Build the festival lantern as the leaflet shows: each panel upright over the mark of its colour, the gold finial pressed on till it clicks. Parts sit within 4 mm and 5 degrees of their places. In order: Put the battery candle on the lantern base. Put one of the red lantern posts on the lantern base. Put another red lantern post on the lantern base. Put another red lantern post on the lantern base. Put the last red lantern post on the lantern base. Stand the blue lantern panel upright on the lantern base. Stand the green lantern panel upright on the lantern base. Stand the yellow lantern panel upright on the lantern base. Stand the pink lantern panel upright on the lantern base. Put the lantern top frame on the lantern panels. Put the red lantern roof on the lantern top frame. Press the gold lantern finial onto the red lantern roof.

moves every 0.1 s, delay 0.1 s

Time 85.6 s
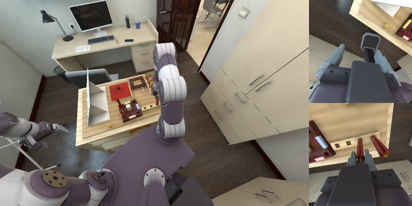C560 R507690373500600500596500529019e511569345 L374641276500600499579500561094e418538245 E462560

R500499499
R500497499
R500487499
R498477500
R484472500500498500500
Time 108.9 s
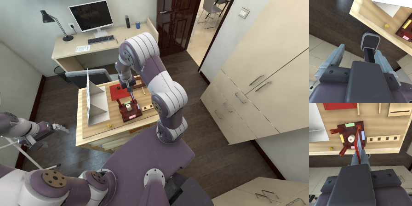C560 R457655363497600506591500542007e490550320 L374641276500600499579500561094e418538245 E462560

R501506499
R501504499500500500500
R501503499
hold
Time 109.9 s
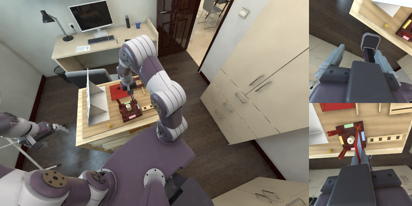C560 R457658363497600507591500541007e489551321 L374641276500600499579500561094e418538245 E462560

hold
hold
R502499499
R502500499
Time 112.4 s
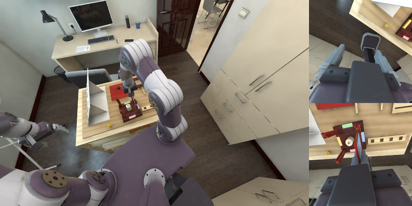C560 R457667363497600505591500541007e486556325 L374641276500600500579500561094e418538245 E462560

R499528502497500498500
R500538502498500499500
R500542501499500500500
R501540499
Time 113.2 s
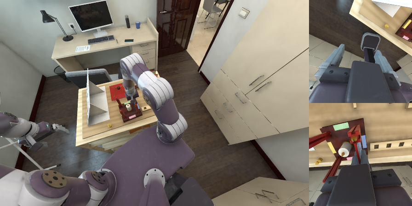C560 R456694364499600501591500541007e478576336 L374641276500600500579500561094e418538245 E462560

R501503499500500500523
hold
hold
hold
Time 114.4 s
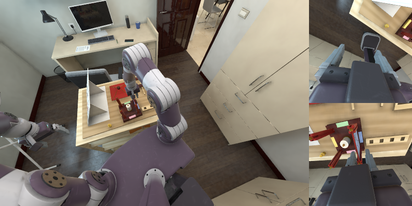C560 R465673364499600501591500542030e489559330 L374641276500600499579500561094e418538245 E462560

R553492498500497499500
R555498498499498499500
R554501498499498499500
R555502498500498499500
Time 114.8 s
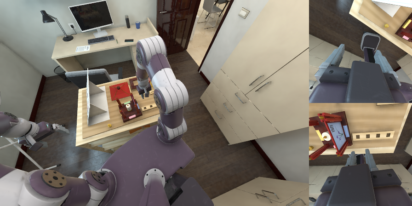C560 R487672363499600501589501545030e501554330 L374641276500600499579500561094e418538245 E462560

R556503497500498498500
R555503497500497498500
R555503497
R555503498500498499500
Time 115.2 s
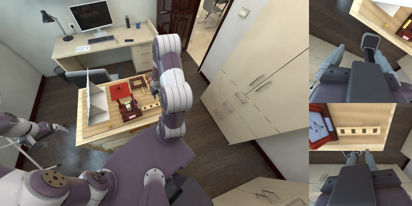C560 R511673363500600501587500548030e514553331 L374641276500600500579500561094e418539245 E462560

R555503498500497499500
R555503498
R555503498501498498500
R554503498501497498500
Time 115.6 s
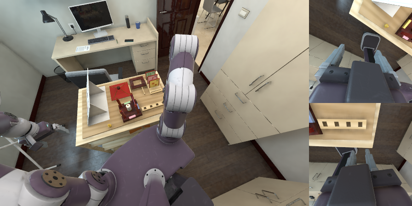C560 R534675362500600501586499552030e528555331 L374641276500600499579500561094e417539245 E462560

R554503497
R554503497500498498500
R555503498500497498500
R555503498
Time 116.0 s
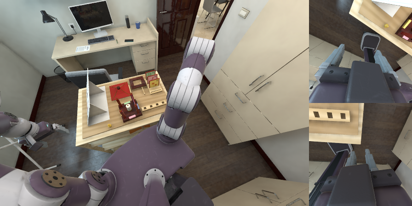C560 R557676361501600502584499555030e542557331 L374641276500600499579500561094e417539245 E462560

R555503498500498499500
R555503498500497499500
R555503498501497498500
R555503498501498498500
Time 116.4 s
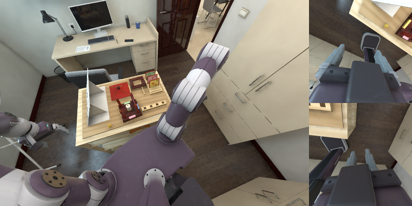C560 R580677361501600502581498558030e555562329 L374641276500600499579500561094e417539245 E462560

R554503498500498498500
R555503497500498498500
R555504498500497498500
R555505498
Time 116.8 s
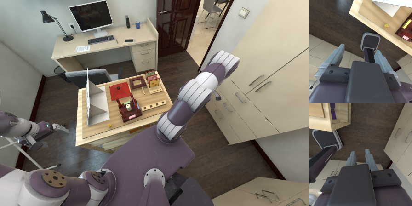C560 R603679360502600502579497561030e567570328 L374641276500600499579500561094e417539245 E462560

R554506498501498499500
R549510498501498499500
R542513498500498498500
R529514498500498498500
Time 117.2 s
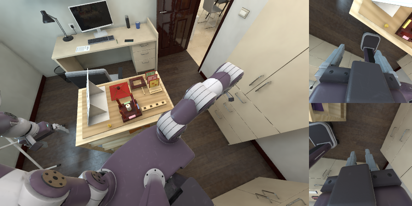C560 R624683359502600502578497563030e578583327 L374640276500600499579500561094e417539245 E462560

R516514499
R506509499
R501503499
hold
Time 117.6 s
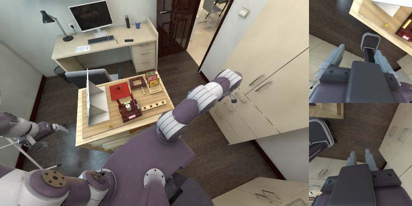C560 R628687359503600502577496564030e580588327 L374641276500600499579500561094e417539245 E462560

hold
hold
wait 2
R498499499
hold
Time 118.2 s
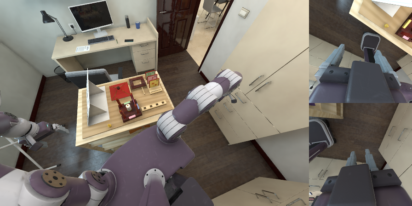C560 R628687359503600502577496564030e580588327 L374641276500600499579500561094e417539245 E462560

hold
hold
R500497500 L499497499
R500490500e501491500 L499491499e500491500
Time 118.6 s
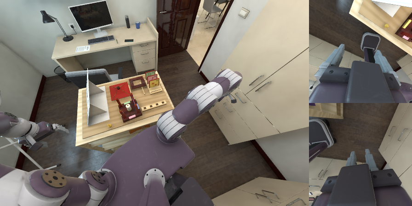C560 R628687359503600502577496564030e580588327 L374640276500600499579500561094e417538245 E462560

R500481499e501482500 L499483499e500482500
R499477499e501478500 L499478499e500478500
R499478499e501480500 L500479499e500479500
R499483499e501484500 L500484499e500482501
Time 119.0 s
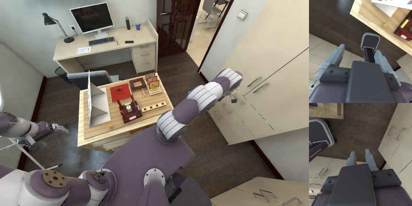C560 R628687359503600502577496564030e580588327 L374640276500600499579500561094e417538245 E462560

R499491499 L499492499e499490501
L499498499
hold
hold
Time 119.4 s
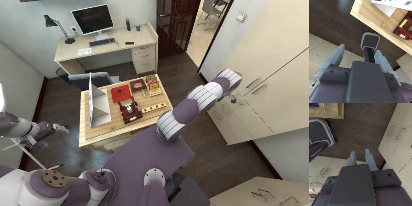C560 R628688359503600502577496564030e580588327 L374641276500600499579500561094e417539245 E462560

hold
hold
B499499504
R500499499 B497496511
B495493519
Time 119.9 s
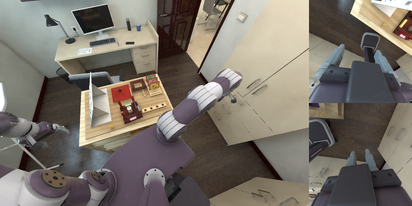C560 R628687359503600502577496564030e581588327 L374641276500600499579500561094e417539245 E462560

B492490527
B490488535
B488485544
B486482551
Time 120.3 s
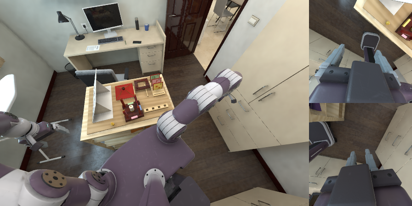C560 R628687359503600502577496564030e581588327 L374641276500600499579500561094e417539245 E462560

B485480556
B483478563
B482476568
B481474573
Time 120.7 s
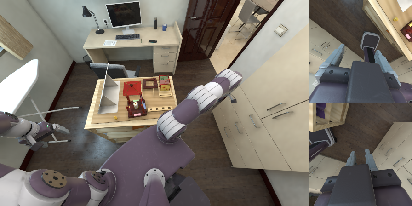C560 R628687359503600502577496564030e581588327 L374641276500600500579500561094e417539245 E462560

B480472577
B479471580
B478470581
B478470583
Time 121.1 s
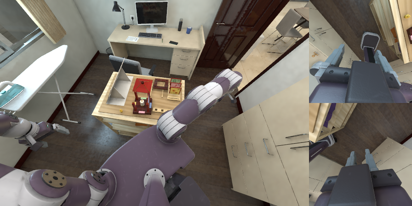C560 R628687360503600502577496564030e581588327 L374641276500600500579500561094e417539246 E462560

B479471582
B479470583
B479470582
B479472578
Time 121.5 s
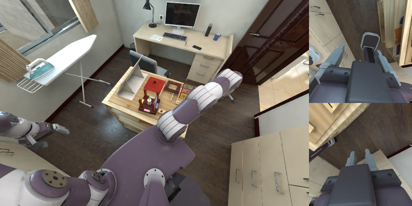C560 R628687360503600502577496564030e581588327 L374641276500600500579500561094e417539246 E462560

B480473575
B481474573
B483476566
B484478561
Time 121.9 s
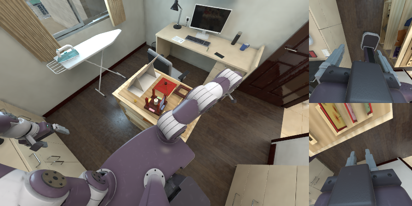C560 R628688360503600502577496564030e580588327 L373641276500600500579500561094e416539246 E462560

B485480556
B487483548
B489486541
B491489534
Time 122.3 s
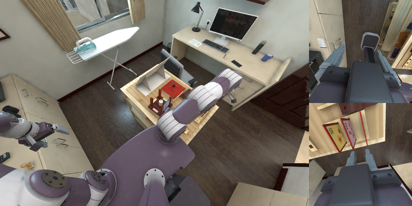C560 R628688359503600502577496564030e580588327 L373641276500600500579500561094e416539245 E462560

B493491525
B495494517
B497497509
hold
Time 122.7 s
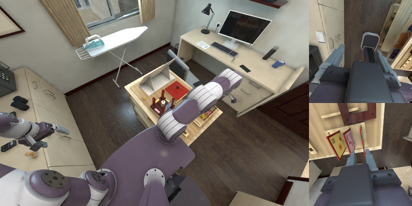C560 R628688359503600502577496564030e580588327 L373641276500600500579500561094e416539245 E462560

hold
R499500500
R502505504
R506512508
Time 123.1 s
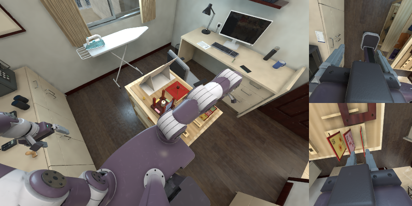C560 R629688360503600502577496564030e581590327 L374641276500600500579500561094e417539246 E462560

R507528509
R506542508
R502546504
R499542501
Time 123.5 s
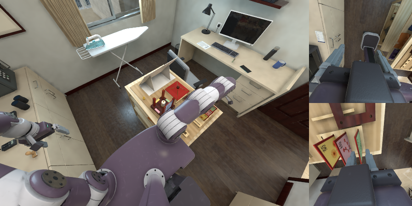C560 R631704363502600502577497564030e583607329 L374641276500600499579500561094e417539245 E462560

R499533499501499499500
R499521499
R499510499
hold
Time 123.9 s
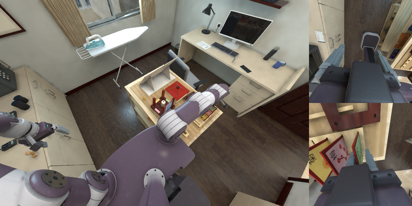C560 R631715363503600502576496565030e583617330 L374641276500600499579500561094e417539245 E462560

R500500499
R500499499500500500470
hold
hold
